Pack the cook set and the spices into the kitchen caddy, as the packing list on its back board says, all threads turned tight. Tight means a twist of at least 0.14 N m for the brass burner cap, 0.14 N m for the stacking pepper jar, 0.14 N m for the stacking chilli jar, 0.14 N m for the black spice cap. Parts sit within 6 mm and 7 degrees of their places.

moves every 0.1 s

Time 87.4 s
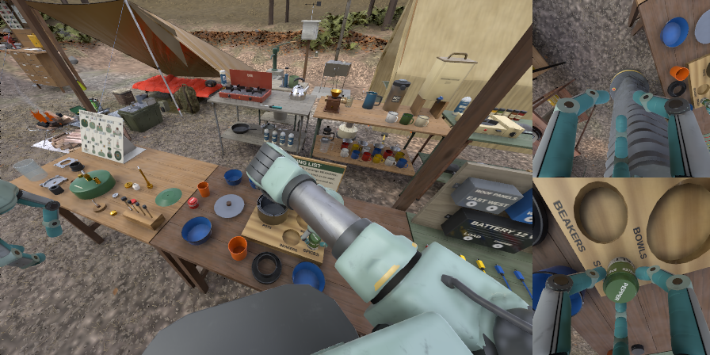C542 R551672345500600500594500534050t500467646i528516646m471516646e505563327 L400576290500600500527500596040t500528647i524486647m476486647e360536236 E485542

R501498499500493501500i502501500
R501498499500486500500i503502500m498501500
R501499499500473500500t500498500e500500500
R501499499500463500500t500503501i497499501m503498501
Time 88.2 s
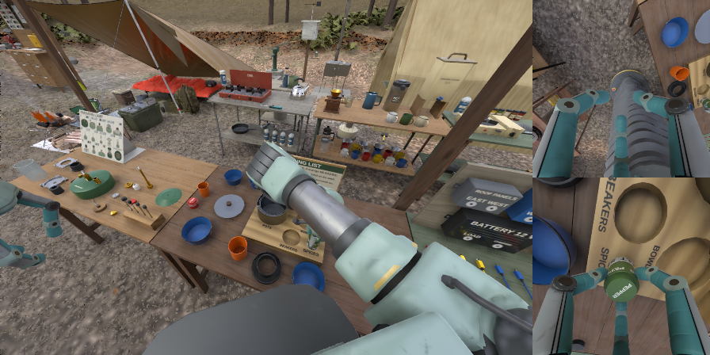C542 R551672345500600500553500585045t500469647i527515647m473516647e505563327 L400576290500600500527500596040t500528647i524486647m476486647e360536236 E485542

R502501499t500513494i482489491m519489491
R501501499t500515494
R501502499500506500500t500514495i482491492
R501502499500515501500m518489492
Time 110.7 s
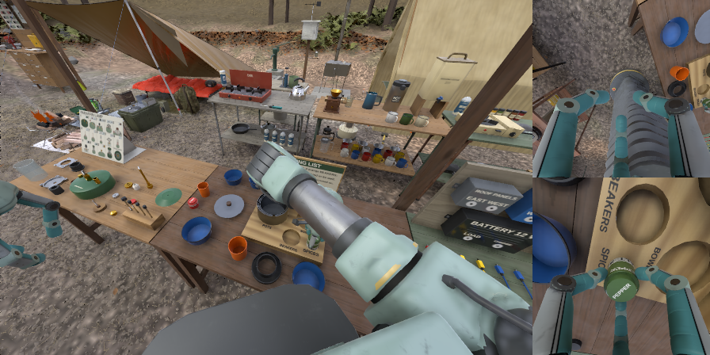C542 R551672345500600500551500586044t500470646i526515647m473515647e505563327 L400576290500600500527500596040t500528647i524486647m476486647e360536236 E485542

R501502499t500528486i466481478m535481477
R501504499500506501500t500527487
R501506499500515501500t500526487
R501508499500528500500e504505502
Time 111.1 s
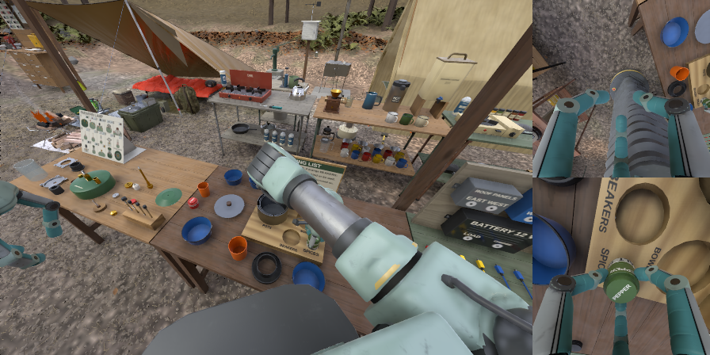C542 R551672346500600500553500585042t500471646i526514646m474514646e506564328 L400576290500600500527500596040t500528647i524486647m476486647e360536236 E485542

R501509499500538500500m534482479
R501510499500545500500
R501510499500546501500
R501510499499534501500
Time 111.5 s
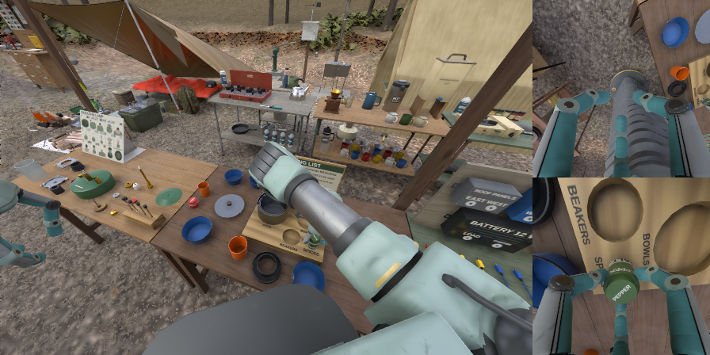C542 R551673347500600501587500549042t500471645i526513645m475515645e507563329 L400575290500600500527500596040t500528647i524486647m476486647e360536237 E485542

hold
hold
hold
R500510500500501500500
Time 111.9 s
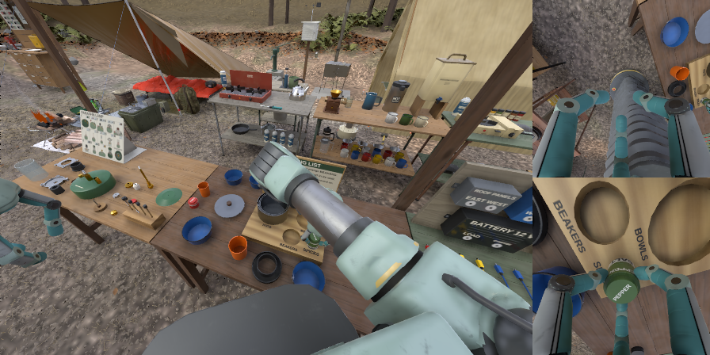C542 R551673347499600500594501535042t500471645i527513645m476515645e507563329 L400575291500600500527500596040t500528647i524486647m476486647e360535238 E485542

hold
hold
hold
R501504500t500513495i481491492m518489492
R501500499t500501500i499500500m501500500
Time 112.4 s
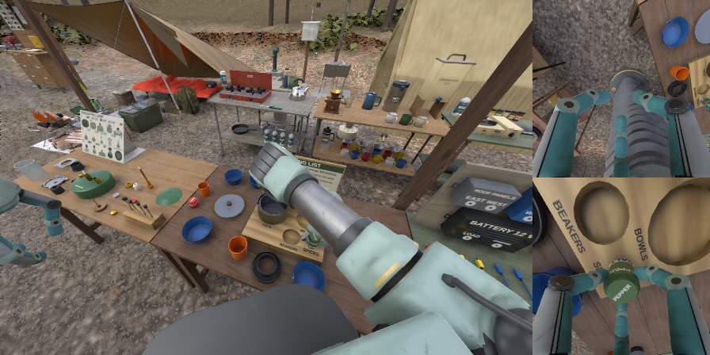C542 R551673347500600501594500535042t500471645i527513645m475515645e507563329 L400575291500600500527500596040t500528647i524486647m476486647e360535238 E485542

R501499500t500499500i501500500m499501500e501496501
Rt500498500i502501500m498501500
R501498500t500497500i502501500m499501500
R501496499500500500500t500498500
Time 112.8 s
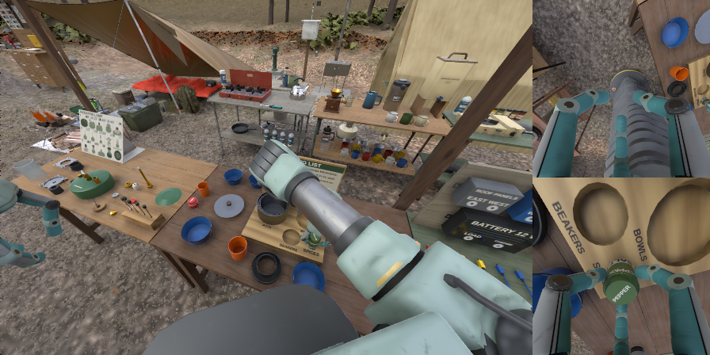C542 R551672346499600500594500535048t500469645i529514645m472517645e506562328 L400575290500600500527500596040t500528647i524486647m476486647e360535236 E485542

R501496498500494500500
R501497498500485500500
R501499499500470500500t500501500
R501499499500457500500
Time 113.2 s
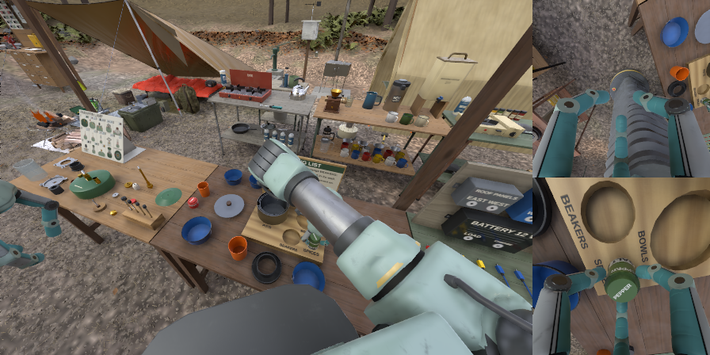C542 R551672346500600500590500544050t500467645i530514645m472518645e506562328 L400575290500600500527500596040t500528647i524486647m476486647e360535236 E485542

R501499500500448500500e500500500
R501499500501445500500
R501499499501444500500
R501499499500444500500t500501501i497501501m497500501
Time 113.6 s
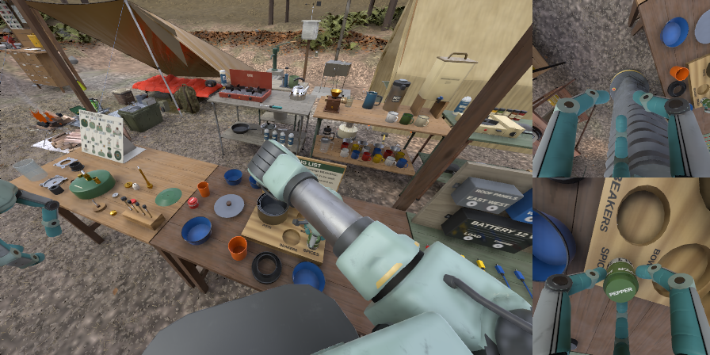C542 R551672346500600500542500591050t500468645i530514645m472518645e506562327 L400575290500600500527500596040t500528647i524486647m476486647e360535236 E485542

R501499499500443500500t500508501i491498501e500501500
R501499499500446500500t500508498i487495497m512492497
R502500499500462500500t500518492i476487488m527484488
R502500500500480500500t500526486i469482479m537479478
